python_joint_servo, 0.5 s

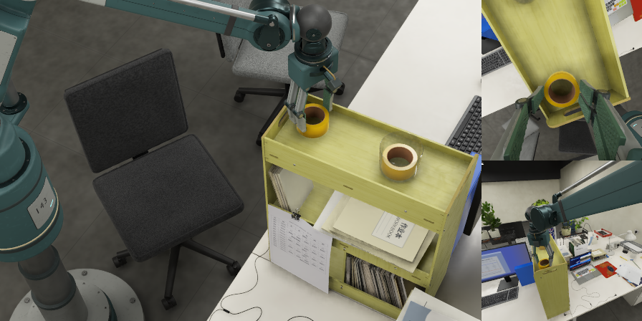R joints -15 30 109 0 90 -126, 911 240 59, 0 0 -100, -62 -78 0, 83. Torso joints 384. Camera 1241 -1063 1583, -24 57 -79, 95 31 -7
arm.servo_j([-0.266, 0.523, 1.907, -0.001, 1.569, -2.201])
arm.gripper.move(0.083)
torso.move(0.384)

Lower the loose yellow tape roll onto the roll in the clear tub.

arm.servo_j([-0.259, 0.521, 1.839, -0.001, 1.570, -2.208])
arm.gripper.move(0.073)
